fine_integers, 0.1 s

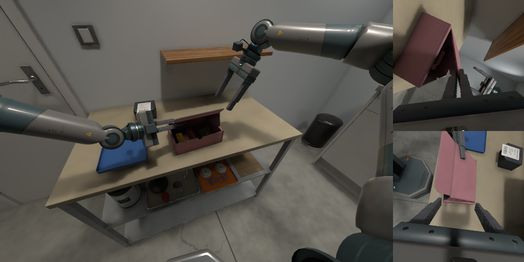R 642 -248 202, 2 42 -91, 99 12 8, 100. L 610 -46 138, 40 -90 -20, 57 7 82, 9. Base. Camera 138 -19 485, 75 -16 -65, -21 -98 0
64172,-24790,20225,-18666,-21338,-4898,10006,61029,-4605,13789,15530,8472,-1214,877,0,0,0

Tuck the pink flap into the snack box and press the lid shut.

65253,-19299,23114,-20431,-23157,-3838,10006,61047,-4515,13670,15583,8516,-1224,0,0,-3,-4
